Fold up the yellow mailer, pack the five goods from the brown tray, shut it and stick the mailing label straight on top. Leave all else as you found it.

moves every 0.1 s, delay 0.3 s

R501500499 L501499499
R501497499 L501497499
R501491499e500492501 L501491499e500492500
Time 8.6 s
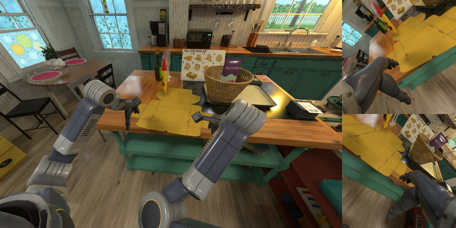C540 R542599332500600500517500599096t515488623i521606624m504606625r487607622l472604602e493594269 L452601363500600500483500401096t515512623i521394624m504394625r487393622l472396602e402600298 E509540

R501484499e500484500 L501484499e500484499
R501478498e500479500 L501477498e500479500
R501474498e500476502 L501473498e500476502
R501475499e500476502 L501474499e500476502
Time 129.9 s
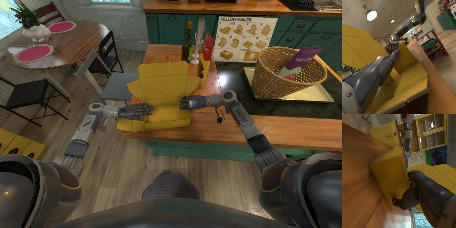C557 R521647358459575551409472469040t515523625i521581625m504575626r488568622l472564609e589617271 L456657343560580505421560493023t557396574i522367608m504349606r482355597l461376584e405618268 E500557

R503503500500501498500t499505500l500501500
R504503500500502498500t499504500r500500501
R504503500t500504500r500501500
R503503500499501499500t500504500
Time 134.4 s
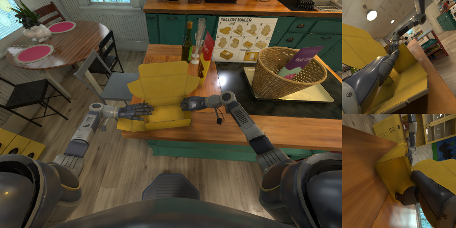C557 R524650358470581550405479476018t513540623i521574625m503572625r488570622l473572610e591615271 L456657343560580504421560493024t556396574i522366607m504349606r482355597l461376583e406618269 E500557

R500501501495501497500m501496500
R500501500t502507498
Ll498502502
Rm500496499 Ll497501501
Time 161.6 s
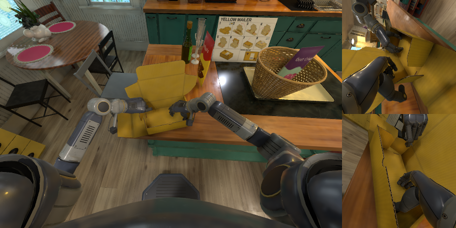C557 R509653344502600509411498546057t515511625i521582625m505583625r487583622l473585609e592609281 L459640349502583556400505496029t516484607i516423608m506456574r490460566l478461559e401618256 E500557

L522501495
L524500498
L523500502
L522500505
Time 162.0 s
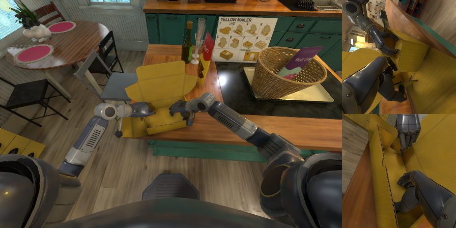C557 R510653344502600509411498546057t515511625i521582625m505583625r487583622l473585609e592609281 L463646347502583556400505496029t516484607i516423608m506456574r490460566l478461559e404620253 E500557

L521500509
L520500513
L517500516t499500500
L514501518
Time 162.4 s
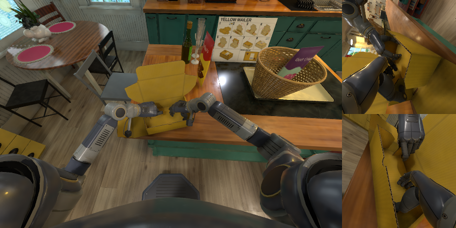C557 R510653344502600509411498546056t515511624i521582625m505583625r487583622l473585609e592609281 L473646348502583556400505496029t516484607i516423608m506456574r490460566l478461559e407622258 E500557

L510500519
L507500517
Rt504503501 L504500512
L502500506
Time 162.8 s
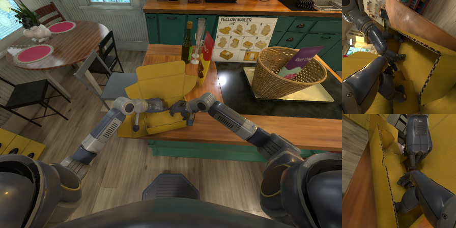C557 R510653344502600509411498546056t515511624i521582625m505583625r487583622l473585609e592609281 L480646355502583556400505496029t516484607i516423608m506456574r490460566l478461559e408620268 E500557

L498500496
L494500485l501500500
Rt504504501 L490498480
L487495480
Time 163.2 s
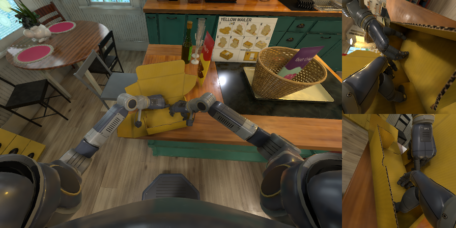C557 R509653344502600508411498546056t515511624i521582625m505583625r487583622l473585609e592609281 L482646359502583556400505496029t516484607i516423608m506456574r490460566l478461559e409618273 E500557

L485492484e493502482
L483487487
L483482491
L484477495
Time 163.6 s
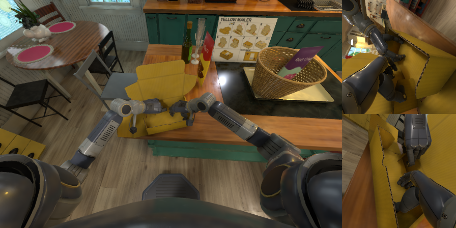C557 R509653344502600509411498546056t515511624i521582625m505583625r487583622l473585609e592609281 L477644350502583556400505496029t516484607i516423608m506456574r490460566l479461559e408621264 E500557

L488481497
L495492499
hold
hold
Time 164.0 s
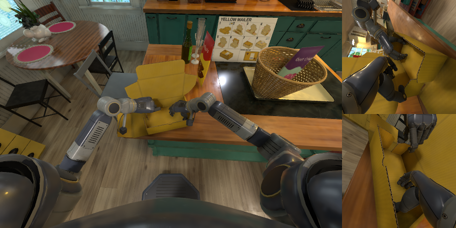C557 R510653344502600509411498546056t515511624i521582625m505583625r487583622l473585609e592609281 L469635347502583556400505496029t516484607i516423608m506456574r490460566l479461559e404620260 E500557

hold
L500500501
hold
L493495497499499500500
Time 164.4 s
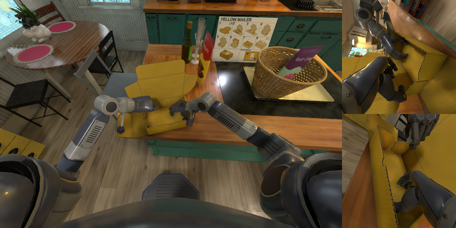C557 R509653344502600509411498546056t515511624i521582625m505583625r487583622l473585609e592609281 L469634346502583556400505496029t516484607i516423608m506456574r490460566l479461559e403619260 E500557

R501514499 L481485490498499500500
R501513499 L469483486496498499500
Rt503504500 L459491486494498498500
L453498487492497498500
L451501488491497498500e487490481
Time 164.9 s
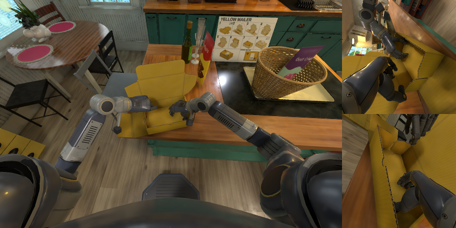C557 R509653344502600508411498546057t515511625i521582625m505583625r487583622l473585609e592608281 L462630343501584554400505495029t516484607i516423608m506456574r490460566l479461559e400617256 E500557

R502512498 L452501488492497498500e487489483
L452501488492497499500
R501512499 L452500487492497499500
L452500488492497498500
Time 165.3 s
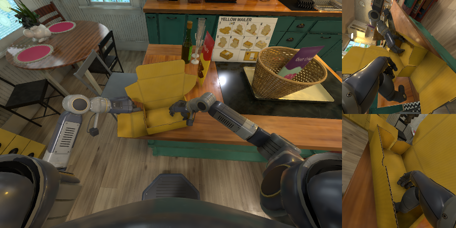C557 R510653344502600508411498546056t515511624i521582625m505583625r487583622l473585609e592609281 L442629337502589545401507490029t516484607i516423608m506456574r490460566l479461559e395614248 E500557

L452501488492496498500
Rt502504501 L452501488492496499500e486484493
L464500491493498499500
L484500496
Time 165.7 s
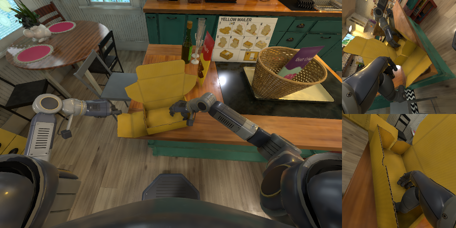C557 R510653344502600509411498546056t516511624i521582625m505583625r487583622l473585609e592609281 L420629332503594534402509484029t516484607i516423608m506456574r490460566l479461559e391610243 E500557

L498500500
hold
hold
hold
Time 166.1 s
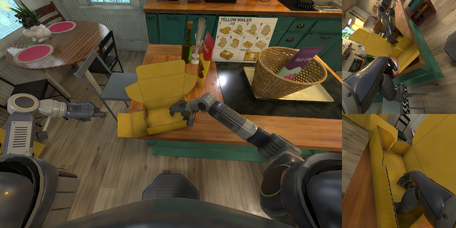C557 R510653344502600509411498546057t515511624i521582625m505583625r487583622l473585609e593609281 L408629328504596527402509481029t516484607i516423608m506456574r490460566l479461559e388606242 E500557

Li500499500
Rt502504501 Lt501504504i499493503m500499504r500500501
Lt502517511i500476506m499489522r499498515l500501507
Lt501533511i502460503m497454540r497476541l499495528
Lt499543499i504462498m498423530r496434545l494461545
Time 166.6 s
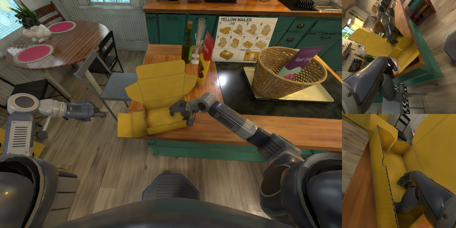C557 R510653344502600509411498546056t515511624i521582625m505583625r487583622l473585609e592609281 L407629328503596527402509481031t516485608i516421608m506456575r490460566l479461559e388606242 E500557

Lt497534491i505472493m499424510r497414523l491421523
Lt496521487i504486494r500438502l491424500
Lt499508493i502493497m500483494r502473492l495453482
Lt500503497m500496498r501488493l500485488
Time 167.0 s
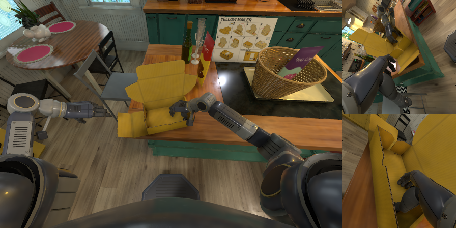C557 R510653344502600508411498546056t515511625i521582625m505583625r487583622l473585609e592609281 L407629328503596527402509481096t516528614i519377610m504387615r486403616l474426606e388606242 E500557

L500504501500499501500t501501499l500493492
L494523499499499503500
L489542497499499505500
L489547498499499505500e512512492
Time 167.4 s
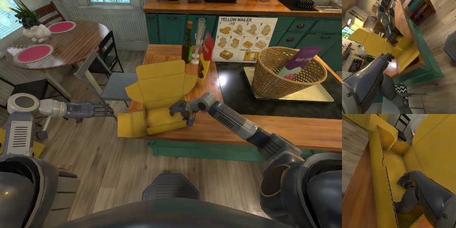C557 R510653344502600508411498546056t515511625i521582625m505583625r487583622l473585609e592609281 L407630328503596527402508480096t515536607i521370607m504370609r487371605l470377587e388606242 E500557

L492544498499499505500e510509494
L498536499
L506526501
L518514505
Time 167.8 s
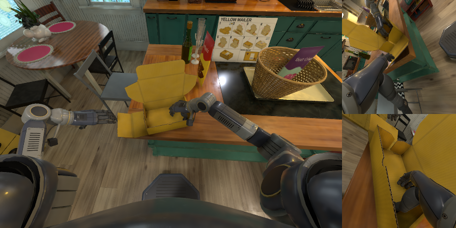C557 R510653344502600509411498546056t515511625i521582625m505583625r487583622l473585609e592609281 L402649327495597526402501479096t515536607i521370607m504370608r487369604l469375583e393611239 E500557

L528505507
Rt502505500 L533500508
L534499508e505505505
L531498508500500499500
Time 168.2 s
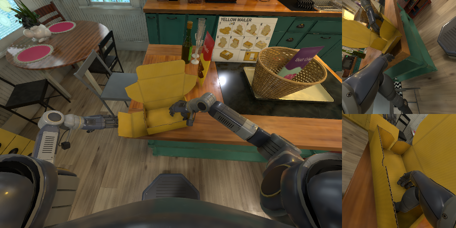C557 R510653344502600509411498546056t515511625i521582625m505583625r487583622l473585609e592609281 L407657328495597526402500478096t515536607i521370607m504370608r487369604l469375583e396614239 E500557

L527496507501501497500
L521492507502502493500m500498498
L520488506502503490500i501496497m501495497
Rt505508500 L520486506502504491500i501493495m501493496
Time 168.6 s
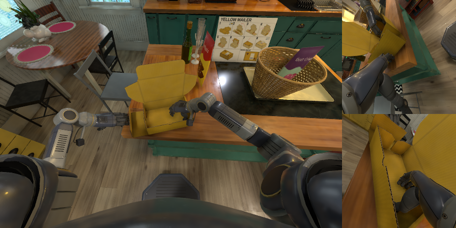C557 R510653344502600509411498546056t515511624i521582625m505583625r487583622l473585609e592609281 L420656331495596526402501478096t515536607i521373609m504372610r487370605l469375583e399617241 E500557

Rt506506500i500499500 L520487505501503493500i502491494
Rt505512500i500497500m500498500 L515493503500502496500i502490493m501492496
Rt505518500i500494500m500496500 Li502490494m501492497r501499499
Rt505522500i500492500 Li502492495m502494498
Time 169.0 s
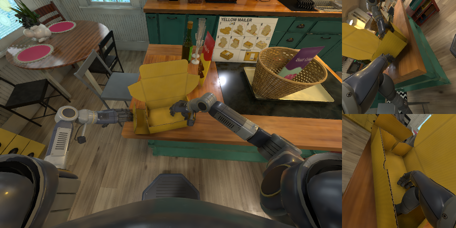C557 R511653345502600509411498546062t511505624i521581625m505583625r487583622l473585609e593609281 L427650334510595529403516481096t515536607i520376610m503373609r487369604l469375583e400618244 E500557

Rt505521500i500493500 Lm502496499r500500501
Rt505519500i500495500 L502501500500501502500i501499499r500501501
Rt505515500i500499500 Li501501501m501499500
Rt505512500i500501500m499501500 Lt500499501i500503503m501501501r500502501l500500501
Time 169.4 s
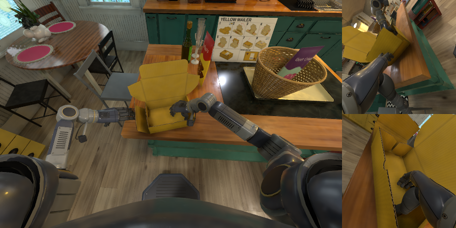C557 R510653344502600509411497546057t510506624i521577625m505579625r487583622l473585609e592609281 L429649334512595529403518482096t515536607i522365604m504367606r488368604l469375583e400618244 E500557

Rt505510500i500502500m499502500 L504498502500501500500t500493507i499513511m500511509r500510508l502507508
Rt505509500i500503500 L511493504502502498500t500488510i499516513m500514511r500512510l503510511
Rt505508500 L516489506503502497500i499516512m499513510r500512509l502511511
Rt505507501i501504500m500501500 L517489507503502497500t500491505i500515509m499513508r500512508l501512510
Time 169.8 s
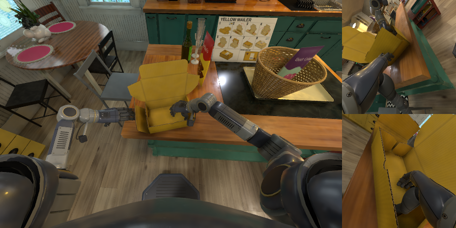C557 R510653344502600509411497546057t510506624i521577625m504579625r487583622l473585609e592609280 L429649334512595529403517483096t515536607i522367605m504368608r488370605l469375583e400618244 E500557

L516489507503502497500t500495503i500515508m499512507r500512507l500511508
R499511499500499502500t505506501i500504500 L516489507503502497500t500496502i500513506m499511505r500511506l500512508e499499505
Rt505507501 L516490506503502496500t500497502i500511504m500510503r500511503l500511506e500500504
Rt505512500i500501500m500499500 L515492504504502496500t500495503i500509502m500509501r500510501l500507504e503502502
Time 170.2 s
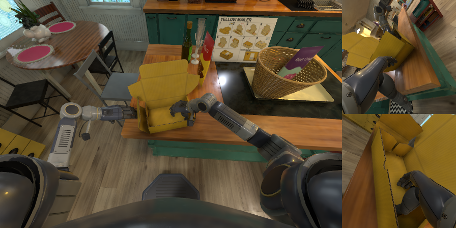C557 R510653344502600509411497546059t510505623i521578625m504581625r487583622l473585609e592609280 L436645336517593533404523487096t515523617i521387620m504388621r488386617l472391599e401619246 E500557

Rt505514500i500500501 L515493503504501497500t500492504i500510500m500513500r500512500l500505503
Rt505515500 L515493503504501497500t500491504i500512500m500511500r500512500l500507503
L515493504504502496500t500488504i500504500m500505500r499505500l501507503
Rt505513501 L514493504504502496500t500489502i500503500m500503500r499505500l501502501
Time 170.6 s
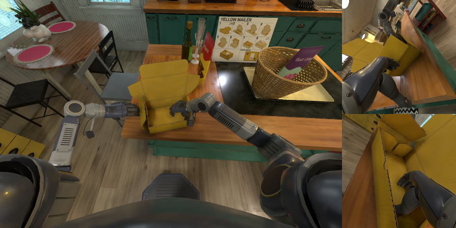C557 R510653344502600509411498546060t510505623i521579625m504581625r487583622l473585609e592609281 L444640339524589538405529491096t515516621i521404626m504405625r488402621l472403606e402620248 E500557

Rt505511501i501500500 L512495504504501497500t500491501r500504500l500502501
Rt505509501i500501500m500501500 L510496504504501498500t500488500
Rt505509501 L509497504505501498500t500497501i500501500m500502500
L509497504505501498500t501487501i499506500m500505500
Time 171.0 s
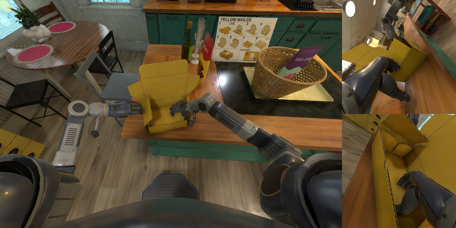C557 R510653344501600509411497546059t510505624i521579625m504580625r487583622l473585609e592609280 L450637340530586542406535496075t515503625i521414626m504412625r487410621l473409608e405621248 E500557

Rt505511501i500501500 L509498504505501498500t501477499i499512499m500507499
Rt505513500i501500500m500499500 L509498504505501499500t501473498i499511499m500507499
L509499504504501499500t501481497i500505500m500503500
Rt505514500i500499500 L510500504504501499500t499515500i501484501m500494501
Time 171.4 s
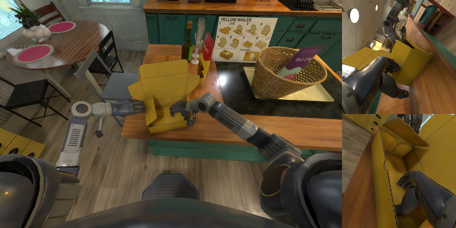C557 R510653344502600509411497546060t510505624i521578625m504581625r487583622l473585609e592609281 L454635342533581548407538500055t515489626i521421625m504417625r488412621l472410609e407623248 E500557

Ri500499500 L510501504504501499500i501479501
Rt505512501i499500500 L511501505504501499500i501476500
Rt505511501i500501500 L514501505504501499500i501473499
Rt505510501 L517501503504502500500i501470499
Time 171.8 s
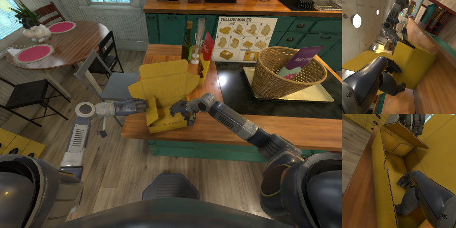C557 R510653345502600509411497546059t510505623i521579625m504580625r487583622l473585609e592609281 L457634344535577553408539504050t515486625i521428625m504415625r488412621l472410609e410624249 E500557

Rt506512501 L519502502503502500500i501467498
Rt506514500i501500500 L514504504502500501500i502483497e502501502
Rt506514500 L510502504502500501500i501495499e500501501
L508501503503500500500i501501501e502501501
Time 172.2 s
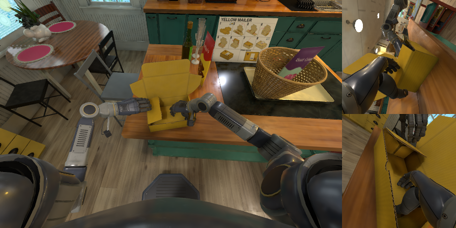C557 R510653344502600509411497546060t509505623i520579625m504580625r487583622l473585609e592609281 L463635345536574557408539508072t514493625i521400624m504413625r488412621l472410609e412626249 E500557

Rt506512500 L509501503502500500500i500507502e504502501
Rt506510501i500499501 L509502503502500501500i500510502e504502501
Rt506509501i500500501m500501500 L507502503502500501500i500511501
Li500510501
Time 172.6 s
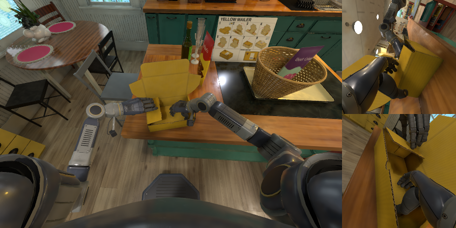C557 R510653344502600509411497546059t509506623i521580625m504580625r487583622l473585609e592609281 L467635347536572559408539509074t514494625i522397624m504413625r488412621l472410609e413626250 E500557

Rt506508501 Li500509501
Rt506509501 Li500508501
Rt506510501 Li500507500
Rt506511501i501500500
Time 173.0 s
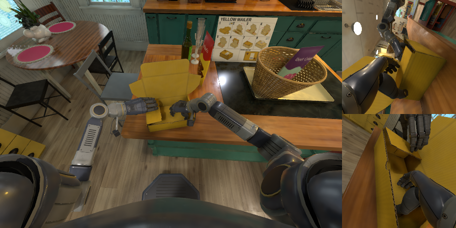C557 R510653344501600509411497546060t509505623i520579625m504581625r487583622l473585609e592609280 L469635347536571560408538510068t514494625i521409625m504413625r488412621l472410609e413626250 E500557

Rm500499500 Li500504500
Rt506512501 L499501500
Li500502500
Li500501500
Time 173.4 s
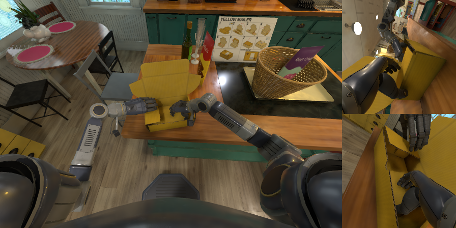C557 R510653344501600509411497546060t509505623i520579625m504581625r487583622l473585609e592609280 L468635347536571560408538510065t514494625i521414625m504413625r488412621l472410609e413626250 E500557

hold
Li500500501
L500502502t501497500i500507500m500505500r500505500l501504500
L501506506500502500500i500505500
L502509509499504500500t500497500i500504500m500505500r500505500l500504500
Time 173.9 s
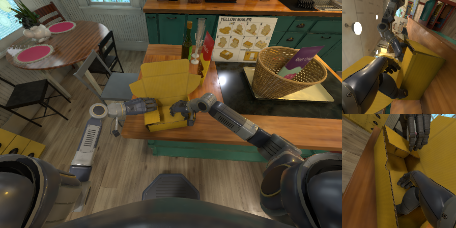C557 R510653344502600509411497546059t509505624i521579625m504580625r487583622l473585609e592609281 L468635347536571560408538510065t514494625i521415625m504413625r488412621l472410609e413626250 E500557

L502512507498502501500t500502500i500505500m500505500r500505500l500504500
L501513503497499502500i500501500m500505500r500505500l500505500
L500513500496498503500i500499500m500505500r500505500l500505500
L499512499496498502500i500498500m500505500r500505500l500504500
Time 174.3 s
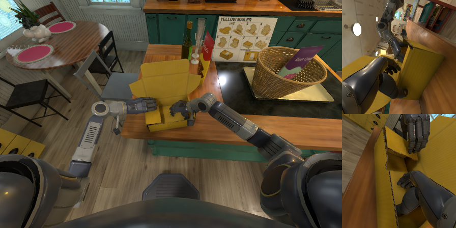C557 R510653345502600509411497546059t509506624i521579625m504580625r487583622l473585609e592609281 L469638350538572558408538512059t515492625i521418625m504418626r488417621l473415609e412625253 E500557

L499510499495499502500m500505500r500505500l500505500
L499509499494499502500m500505500r500505500l500505500
L499509499493498502500t500499500m500501500r500502500l500503500
L499508499492498502500t501486500i500507500m500503499
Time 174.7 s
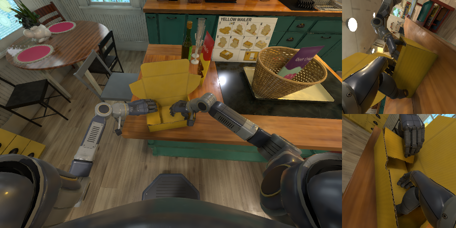C557 R510653344502600509411497546059t509506624i521579625m504580625r487583622l473585609e592609281 L469643349534576555407536508059t515494625i521417625m504424626r488424621l473421609e412625253 E500557

L499507499492498502500t501473497i500513499m500506498
L498507499492499502500t502467494i500517497m500509497e491494507
L498506499492499502500t502477495i500513498
L499505498492499502500t504475492i500518496m500515497r500507500l500507500
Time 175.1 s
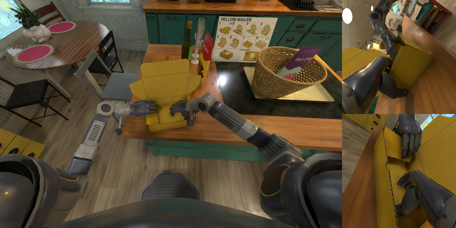C557 R510653344502600509411497546059t509506624i521579625m504580625r487583622l473585609e592609281 L468647349530583547406533502050t515488625i521420626m504426625r488427621l473425609e410624255 E500557

L500504498493499501500m500515498r500511500l500511500
Rt506513500i500499500 L500504498494500501500t506479493i499516496m501515497r500511500l500511500
L500504498494500501500t507479493i499513497m501513497r500509500l500509500
L500505499494500501500t508479493i499511497m501512497r500506500l500506500
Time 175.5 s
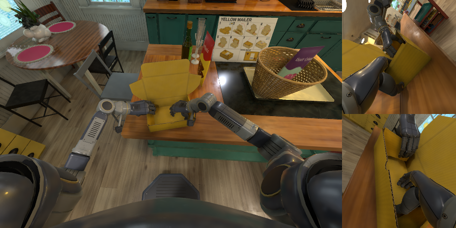C557 R510653344502600509411497546060t509505624i521579625m504580625r487583622l473585609e592609280 L467650348526589537405530495019t512469622i521435624m504436624r488432622l472431609e407621259 E500557

Ri500499500 L500505498494500501500t509479493i500511497m500512497r500505500l500505500
Rt506512501 L500505498494499501500t509479492i500510497m500513496r500505498l500504500
Rt506511501i501500500 L500506498495499502500t509479492i500510497m500513496r500505498l501503499
Rt506510501m500501500 L501507498497500503500t510479492i500510497m501513496r500505498l501504499
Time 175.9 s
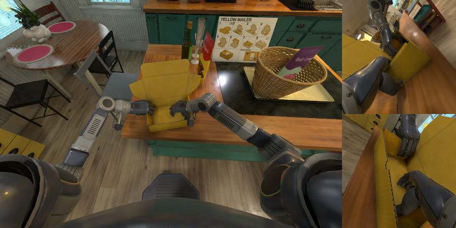C557 R510653344502600509411497546060t509505623i521579625m504580625r487583622l473585609e592609280 L466650348524593530404527492008t512465621i520441623m504442624r488441622l472439610e405619263 E500557

L501507498497500503500
L501507498497499503500
Rt506511501 L500509498497499503500
Ri500499500m500499500 L500510498498499503500t510480492m501512494l500503499
